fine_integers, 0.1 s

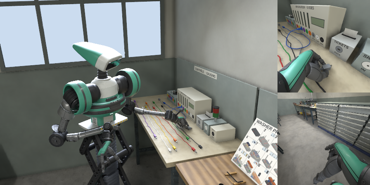R 277 -196 91, 60 0 -80, -1 -100 -1, 72, tips 15 -12 123, 15 106 124, 6 43 74, -10 40 66, -22 39 60. L 269 590 15, 57 30 -77, 46 -89 0, 8, tips 15 -30 124, 16 -62 126, 6 -43 74, -10 -40 67, -21 -39 60. Base. Camera 1170 -859 850, -67 68 -30, 72 69 -5
27679,-19619,9092,-29773,171,-9831,7179,1511,-1228,12299,1538,10554,12377,596,4349,7431,-977,4018,6632,-2150,3856,5992,26859,58975,1535,-27297,-6645,-9888,765,1544,-3009,12436,1586,-6220,12586,645,-4327,7378,-1015,-4040,6652,-2145,-3940,5982,0,0,0

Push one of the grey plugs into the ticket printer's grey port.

27676,-19606,9095,-29770,172,-9832,7147,1492,-1200,12307,1563,10563,12422,598,4348,7422,-978,4024,6618,-2133,3856,5986,26688,58974,1521,-27120,-7029,-9815,0,1487,-3234,12423,1569,-5754,12574,613,-4345,7305,-1026,-4050,6681,-2111,-3940,5952,5,9,-1
